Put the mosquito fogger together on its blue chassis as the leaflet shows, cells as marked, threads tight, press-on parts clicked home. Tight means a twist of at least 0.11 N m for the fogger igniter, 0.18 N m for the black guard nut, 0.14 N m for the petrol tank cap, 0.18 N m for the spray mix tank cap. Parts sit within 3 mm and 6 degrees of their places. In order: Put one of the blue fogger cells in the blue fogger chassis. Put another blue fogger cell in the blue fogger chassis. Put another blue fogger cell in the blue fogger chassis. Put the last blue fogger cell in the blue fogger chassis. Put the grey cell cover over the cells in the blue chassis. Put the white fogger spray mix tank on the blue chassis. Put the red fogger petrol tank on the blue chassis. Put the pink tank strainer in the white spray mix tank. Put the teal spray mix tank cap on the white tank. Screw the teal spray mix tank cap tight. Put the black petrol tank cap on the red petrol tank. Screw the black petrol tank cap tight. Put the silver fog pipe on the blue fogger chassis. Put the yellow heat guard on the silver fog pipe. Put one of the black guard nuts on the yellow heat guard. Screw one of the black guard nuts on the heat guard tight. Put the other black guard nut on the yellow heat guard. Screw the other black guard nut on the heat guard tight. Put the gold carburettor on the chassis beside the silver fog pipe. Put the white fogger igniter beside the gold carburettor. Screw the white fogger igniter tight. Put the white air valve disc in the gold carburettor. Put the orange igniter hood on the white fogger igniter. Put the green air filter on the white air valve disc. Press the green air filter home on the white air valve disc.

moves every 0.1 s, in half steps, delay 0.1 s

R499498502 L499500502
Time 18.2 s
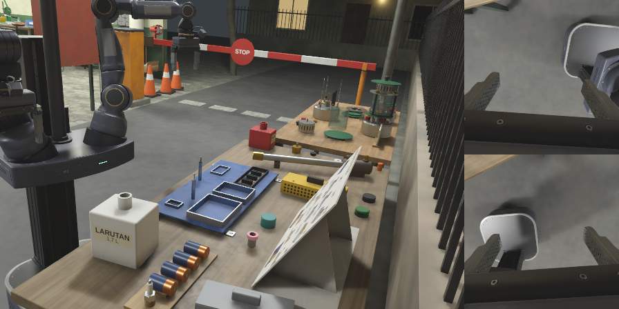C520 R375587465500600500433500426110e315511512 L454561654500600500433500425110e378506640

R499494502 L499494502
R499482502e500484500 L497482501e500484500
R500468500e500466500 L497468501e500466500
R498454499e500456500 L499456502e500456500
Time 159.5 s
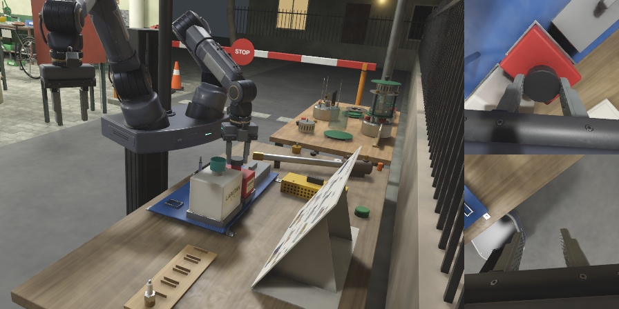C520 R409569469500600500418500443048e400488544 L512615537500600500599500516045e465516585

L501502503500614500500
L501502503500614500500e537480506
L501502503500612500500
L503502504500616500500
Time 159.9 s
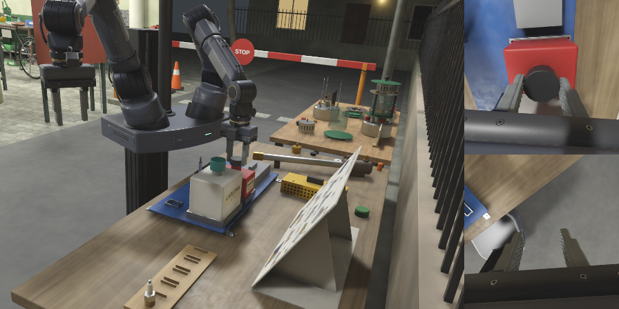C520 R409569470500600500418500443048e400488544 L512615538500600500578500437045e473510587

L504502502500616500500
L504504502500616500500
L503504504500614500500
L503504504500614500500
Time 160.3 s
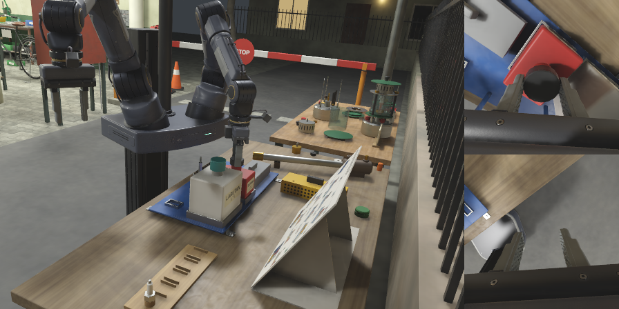C520 R409569470500600500418500443048e400488544 L512615538500600500515500401045e483506589

L504502502500614500500e542494506
L504502502500616500500
L502504501500616500500
L502504501500614500500
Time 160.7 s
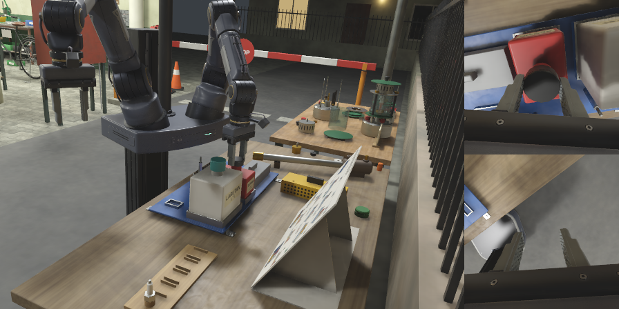C520 R409569469500600500418500443048e400488544 L512616538500600500428500430045e492503592

L502504501500612500500
L502504501500616500500
L502504501500614500500
L500504500500614500500
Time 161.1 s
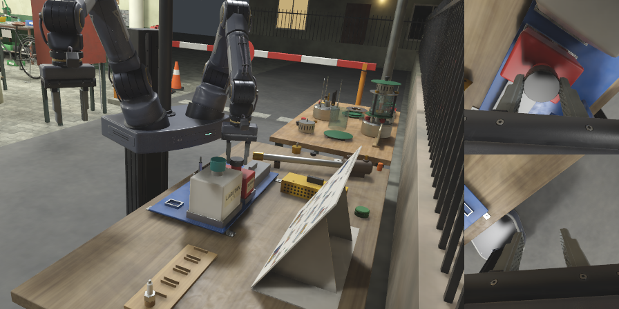C520 R410569470500600500418500443048e400488544 L512616538500600500400500507045e503503594

L500504500499614502500
L499504502499616502500e540508505
L499504502497614501500
L499504502497614501500
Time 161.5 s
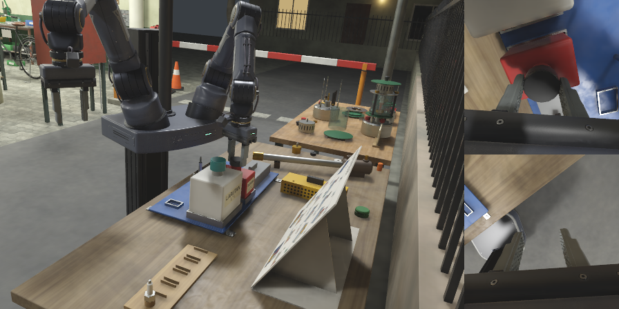C520 R410569469500600500418500443048e400488544 L513616538500600500438500579045e512504595

L497504501500616500500
L497504501500614500500
L499504502499614502500
L498504504499614502500
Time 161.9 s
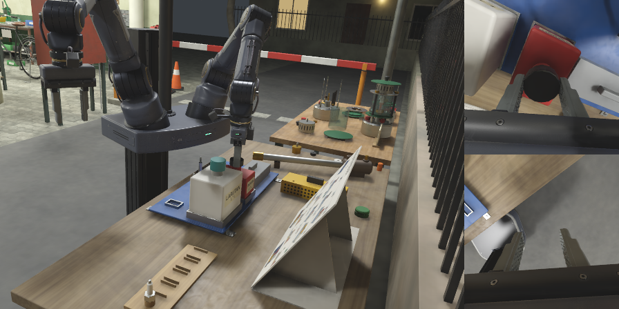C520 R409569469500600500418500443048e400488544 L513616537500600501518499598045e521507597

L498504504497614501500
L498502504500614500500
L498502504500616500500
L498502504499614502500
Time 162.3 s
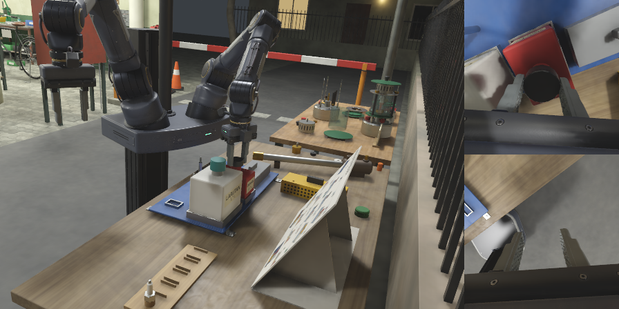C520 R409569469500600500418500443048e400488544 L512616537500600500585500553045e529511598

L498502504499614502500
L501502503500590500500
L501502503500544500500
L501502503500512500500
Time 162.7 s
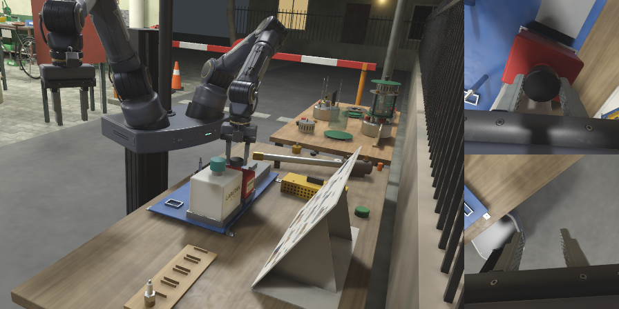C520 R409569470500600500418500443048e400488544 L512616538500600500599500485045e535515599

hold
hold
L501502503500498500515
hold
hold
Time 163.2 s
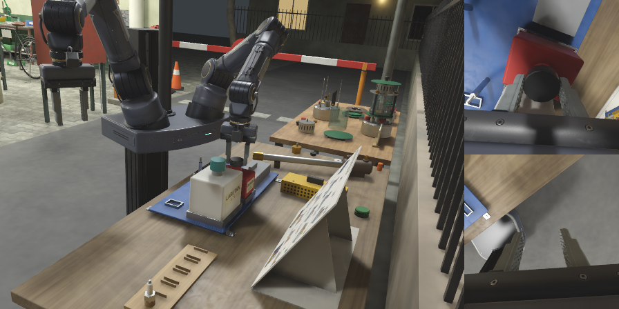C520 R409569469500600500418500443048e400488544 L512616538500600500598500483045e536516600

hold
hold
hold
L498498504500474500500
L498494504500428500500e474480498
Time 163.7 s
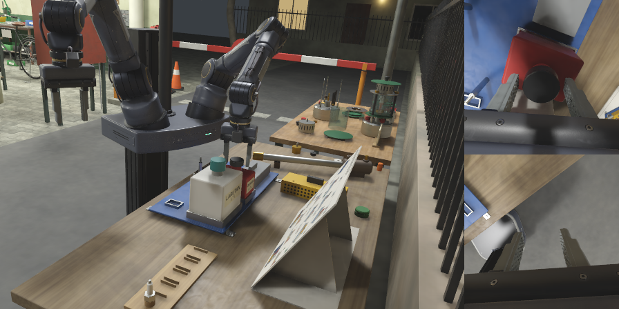C520 R409569469500600500418500443048e400488544 L512616537500600500599500483060e536516599

L501492503500394500500
L501494503498382499500
L501498503500382500500
L501498503500380500500
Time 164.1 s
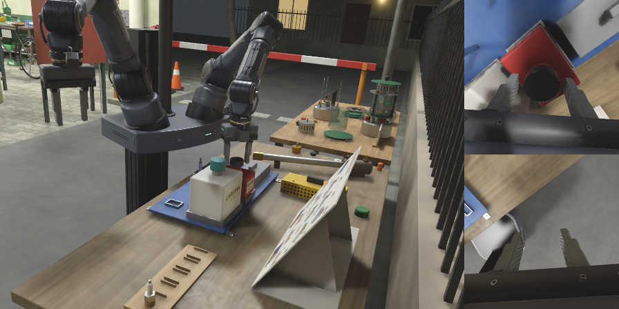C520 R409569469500600500418500443048e400488545 L512616538500600500588500548060e530511599

L501498503500380500500
L499500502500384500500
L499500502500384500500
L499498502500382500500
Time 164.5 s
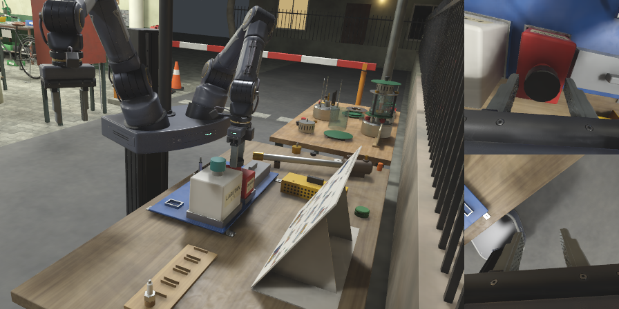C520 R409569469500600500418500443048e400488545 L512616538500600500520500598060e522507597

L501498503500380500500e451484490
L501498503500380500500
L500498504500380500500
L500500504500384500500
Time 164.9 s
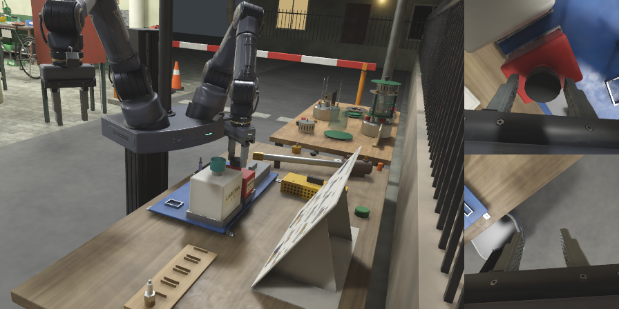C520 R409569469500600500418500443048e400488544 L512616537500600500437500578060e513504596

L501500503500384500500
L499500502500382500500
L499498502500382500500
L501498503500382500500
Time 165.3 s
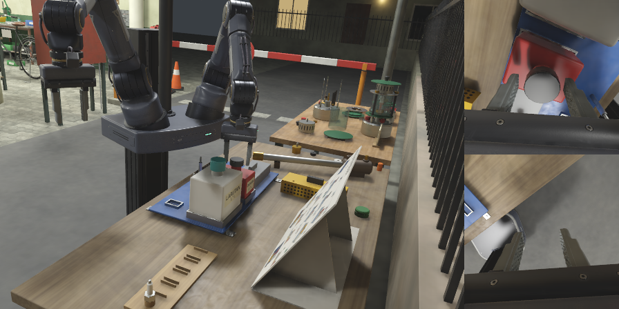C520 R409569469500600500418500443048e400488544 L512616537500600500400500502060e504503594

L501498503500380500500
L500500504500382500500
L498498504500380500500e446510487
L499498502500382500500
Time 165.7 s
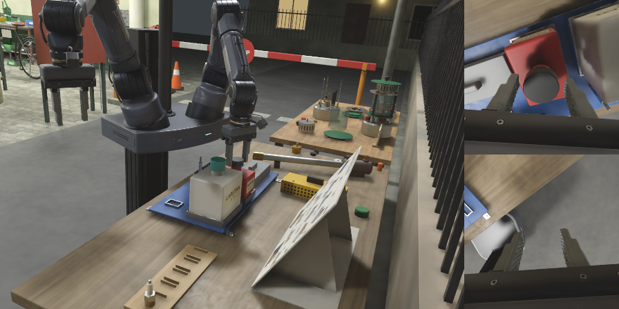C520 R409569469500600500418500443048e400488544 L512616538500600500434500425060e494503592

L499498502500382500500
L501500503500384500500
L501500503500382500500
L501500503500382500500
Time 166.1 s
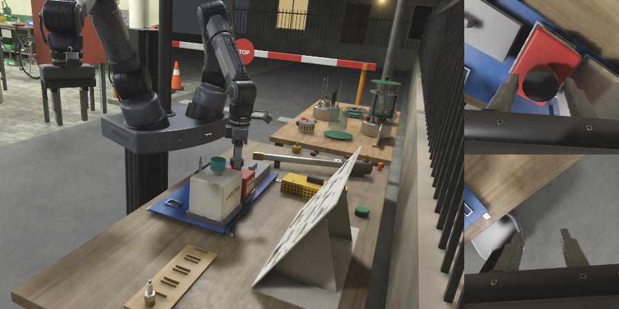C520 R409569469500600500418500443048e400488545 L512616537500600500504500400060e483506590

L501498503500384500500
L500498504500380500500e450526487
L500498504500380500500
L499498502498382499500
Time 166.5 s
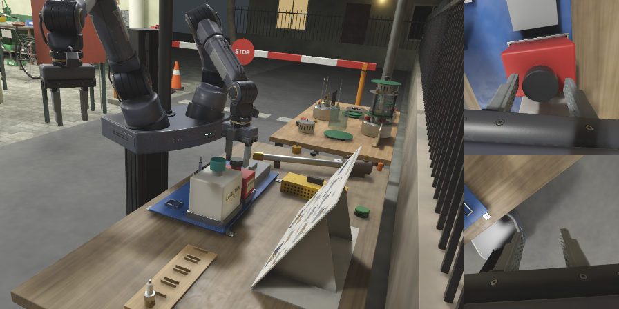C520 R410569469500600500418500443048e400488545 L512616538500600500585501448060e474510587

L501500503498382499500
L501500503500382500500
L501500503500410500491
L499498502500454500500
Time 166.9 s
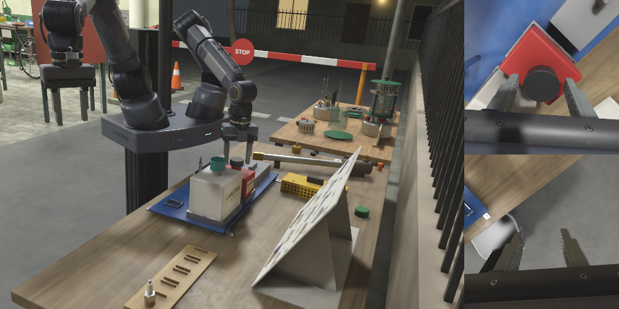C520 R409569469500600500418500443048e400488544 L512616538500600500595500532060e465516585

hold
hold
L501500503500502500491
L501500503500502500491
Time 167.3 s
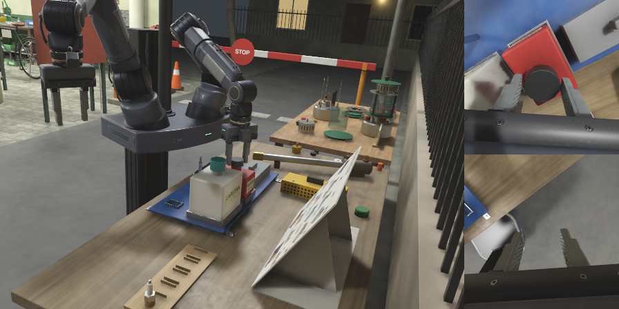C520 R409569469500600500418500443048e400488544 L512616537500600500586500551051e464518585

L501498503500500500491
hold
hold
L500498504500500500491
L500498504500526500500e500500500
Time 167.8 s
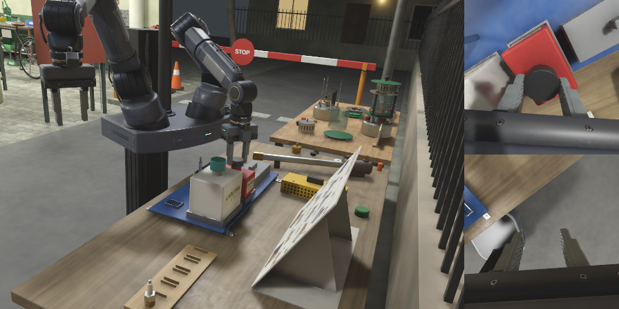C520 R409569469500600500418500443048e400488544 L512616537500600500586500551044e464518585

L499500502500570500500
L501500503500602500500
L501500503500610500500
L501500503500612500500
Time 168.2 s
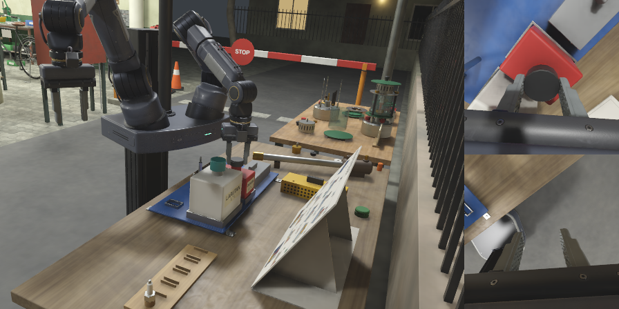C520 R409569469500600500418500443048e400488544 L512616537500600500598500519044e467515586

L501500503500612500500
L501500503500612500500
L501500503500614500500e537482508
L501500503498612499500
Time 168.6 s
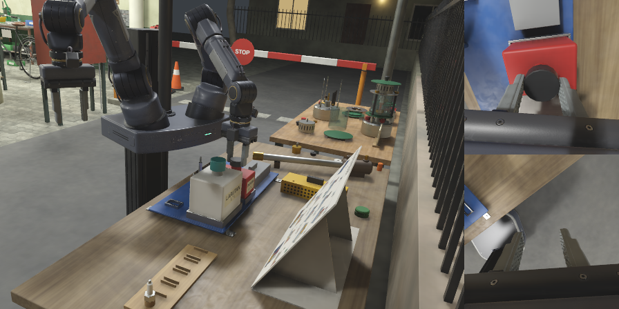C520 R409569469500600500418500443048e400488544 L512616538500600500581501441044e476509588

L502500501498612499500
L504500502500612500500
L502500501500614500500
L502500501498614499500
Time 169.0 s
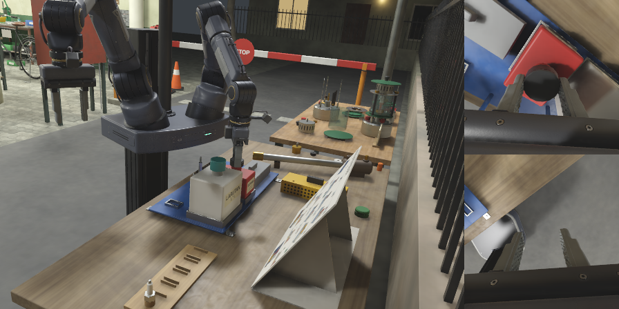C520 R409569469500600500418500443048e400488544 L512616538500600500501500400044e485506590

L502500501498612499500
L502500501498614499500
L502500501500612500500e539496507
L502500501500614500500
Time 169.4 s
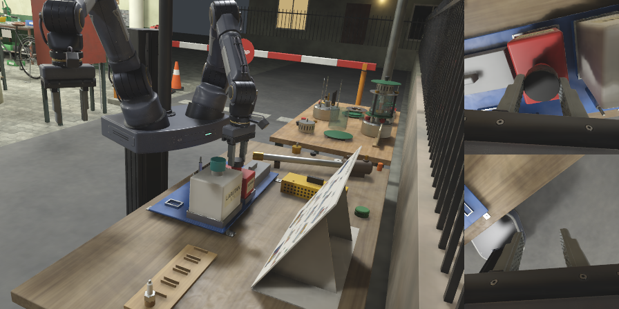C520 R409569469500600500418500443048e400488544 L512616538500600500427500432044e495503592

L500500500498614499500
L500500500497614501500
L500500500499612502500
L500500500499612502500
